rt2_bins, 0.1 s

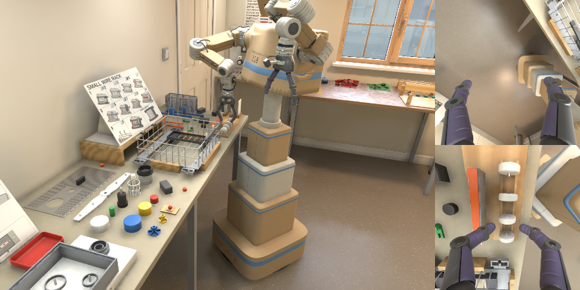R 206 -148 77, 0 0 -100, -65 76 0, 42, tips 0 -30 146, 0 29 147. L 370 422 396, 0 0 -100, 0 -100 0, 126, tips 0 75 146, 0 -74 147. Base. Camera 1175 1243 725, -50 -75 -43, -84 54 3

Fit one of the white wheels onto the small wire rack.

0 128 128 123 128 128 128 169 128 128 128 128 128 128 128 128 128 128 128 128 0 128 128 128 128 128 128 128 128 128
